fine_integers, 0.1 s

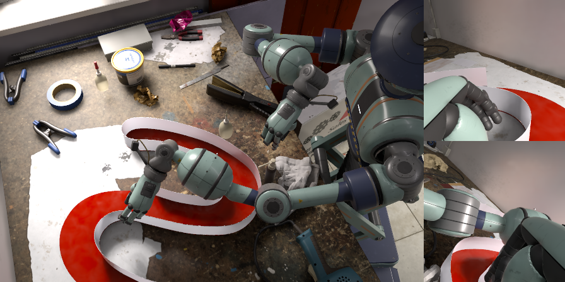R 376 103 1136, 18 16 -97, 69 68 25, 0, tips 21 44 80, 18 48 125, 6 43 75, -10 40 67. L 802 239 1028, 52 1 -86, -13 -99 -9, 35, tips 15 -22 124, 23 -72 125, 6 -72 125, -10 -41 66. Camera 566 769 2206, -1 -54 -84, -100 2 0
37594,10267,113618,11734,27790,3396,0,2142,4429,8028,1769,4758,12451,611,4340,7470,-1021,3986,6661,80150,23946,102827,-29655,2324,-8274,3546,1538,-2186,12429,2341,-7241,12505,646,-7223,12487,-969,-4059,6638

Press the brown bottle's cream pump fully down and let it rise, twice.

37184,10335,112565,11732,27798,3406,0,2083,4489,8049,1737,4780,12410,613,4339,7460,-1019,3987,6650,80120,23945,100901,-29644,2196,-8232,2909,1536,-2541,12429,2341,-6841,12505,646,-6823,12487,-969,-4075,6650
